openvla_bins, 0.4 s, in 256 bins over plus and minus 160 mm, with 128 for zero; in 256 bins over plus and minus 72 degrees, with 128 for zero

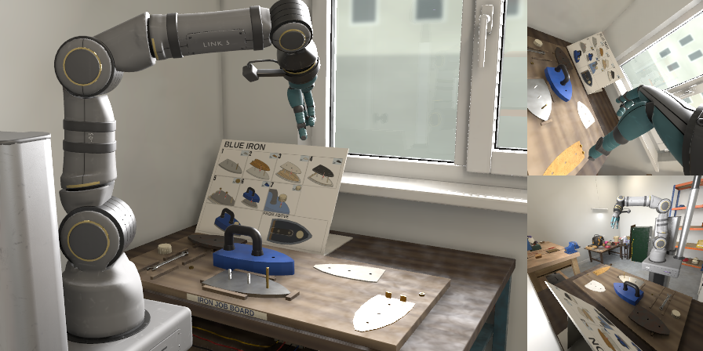R 75 -87 1039, 17 94 30, 15 -33 93, 73, tips 13 -10 103, 15 89 104, 3 61 99. Base. Camera 498, -1 -98 -19

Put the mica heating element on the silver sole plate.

128 128 128 128 128 128 191 128 128 128 128 128 128 129 121 113 128 128 128
